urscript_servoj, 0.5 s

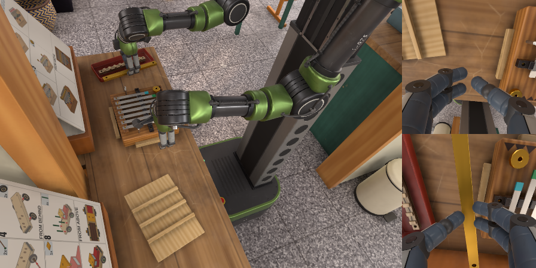R joints -8 4 93 -40 -92 -98, 502 -235 113, 0 0 -100, -22 98 0, 10, tips 0 -14 144, 12 13 146, -12 13 146. L joints -5 3 97 40 -94 100, 480 114 128, 0 0 -100, 1 -100 0, 5, tips 0 11 146, 12 -11 147, -12 -10 147. Torso joints 814. Base. Camera 618 556 808, -30 -51 -81, -92 36 12
servoj([-0.1357, 0.0671, 1.6215, -0.6956, -1.6064, -1.7076]) # right
rq_move(234) # right
set_thumb([0.000, -0.014, 0.144]) # right
set_index([0.012, 0.013, 0.146]) # right
set_middle([-0.012, 0.013, 0.146]) # right
servoj([-0.0900, 0.0447, 1.6920, 0.6944, -1.6335, 1.7500]) # left
rq_move(245) # left
set_thumb([0.000, 0.011, 0.146]) # left
set_index([0.012, -0.011, 0.147]) # left
set_middle([-0.012, -0.010, 0.147]) # left
set_torso([0.814])
set_base([0.000, 0.000, 0.0000])

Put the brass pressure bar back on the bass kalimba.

servoj([-0.2292, 0.0415, 1.6582, -0.6325, -1.3995, -1.9974]) # right
rq_move(255) # right
set_thumb([0.000, 0.000, 0.137]) # right
set_index([0.012, -0.001, 0.140]) # right
set_middle([-0.012, 0.000, 0.141]) # right
set_middle([-0.012, -0.011, 0.147]) # left
set_base([0.000, 0.000, 0.0001])
